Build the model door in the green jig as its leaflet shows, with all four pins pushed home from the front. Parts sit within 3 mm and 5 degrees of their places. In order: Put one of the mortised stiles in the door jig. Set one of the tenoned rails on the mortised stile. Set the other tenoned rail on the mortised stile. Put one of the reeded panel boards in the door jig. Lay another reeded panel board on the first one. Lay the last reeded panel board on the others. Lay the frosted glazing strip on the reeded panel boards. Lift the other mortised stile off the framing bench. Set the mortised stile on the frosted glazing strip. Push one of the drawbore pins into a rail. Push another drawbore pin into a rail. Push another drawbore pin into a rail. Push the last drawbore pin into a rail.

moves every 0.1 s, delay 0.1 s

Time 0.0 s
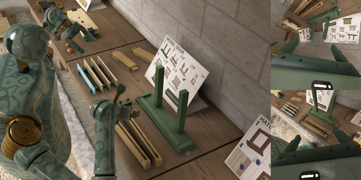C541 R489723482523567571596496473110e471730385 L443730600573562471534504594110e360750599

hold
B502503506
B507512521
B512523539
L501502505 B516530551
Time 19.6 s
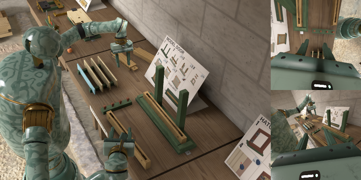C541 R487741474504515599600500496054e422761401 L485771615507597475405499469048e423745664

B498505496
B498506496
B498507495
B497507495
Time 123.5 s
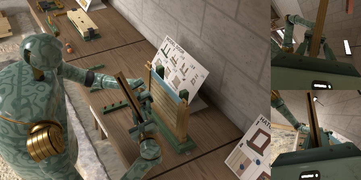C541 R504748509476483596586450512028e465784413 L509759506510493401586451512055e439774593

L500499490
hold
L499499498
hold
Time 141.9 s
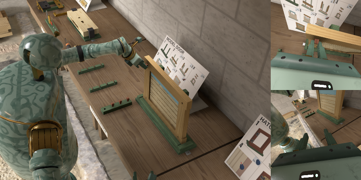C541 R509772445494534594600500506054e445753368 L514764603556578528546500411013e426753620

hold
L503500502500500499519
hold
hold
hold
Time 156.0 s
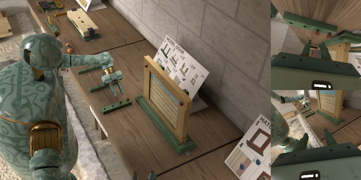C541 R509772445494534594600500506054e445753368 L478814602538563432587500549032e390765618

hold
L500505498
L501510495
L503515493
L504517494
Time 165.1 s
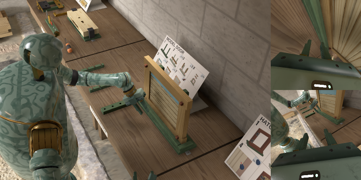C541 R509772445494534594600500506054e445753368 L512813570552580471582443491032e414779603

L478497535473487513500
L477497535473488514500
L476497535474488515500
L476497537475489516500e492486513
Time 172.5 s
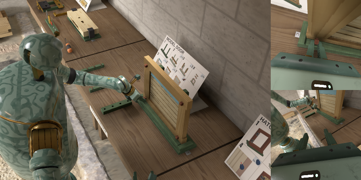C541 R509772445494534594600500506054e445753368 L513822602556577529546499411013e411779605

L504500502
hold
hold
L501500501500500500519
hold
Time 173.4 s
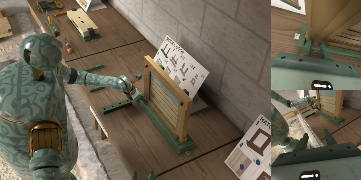C541 R509772445494534594600500506054e445753368 L514822603557577529546499411032e413779605

L479490489500500500538
L470484485
L466474482e477495509
L467462482
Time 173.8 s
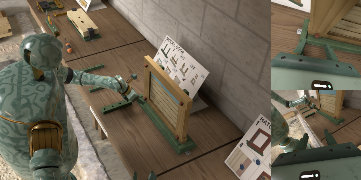C541 R509772445494534594600500506054e445753368 L506818599557577529546499411070e406779606

L471453485
L476450488
L484457492
L491471495
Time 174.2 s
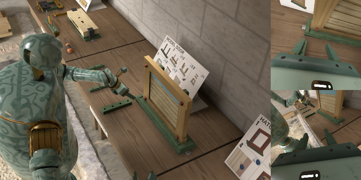C541 R509772445494534594600500506054e445753368 L494800593557577528546499411070e401776610

L496484498
L498492499
L499496500
L499498500
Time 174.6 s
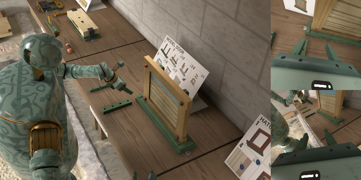C541 R509772445494534594600500506054e445753368 L491792591557577529546499411070e402775610

hold
L500499500
hold
hold
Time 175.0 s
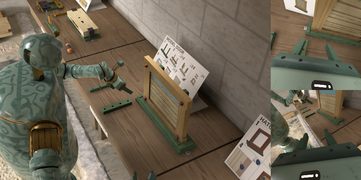C541 R509772445494534594600500506054e445753368 L491791591556577529546499411070e402775610

hold
hold
hold
hold
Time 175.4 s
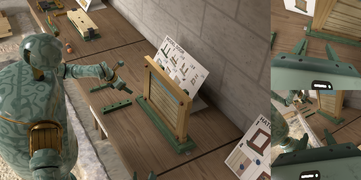C541 R509772445494534594600500506054e445753368 L491791591556577529546499411070e403775610

hold
hold
hold
hold
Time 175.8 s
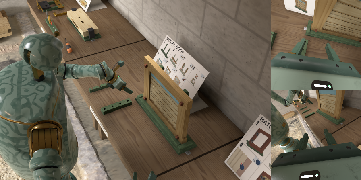C541 R509772445494534594600500506054e445753368 L491791591556577529546499411070e403775610

done
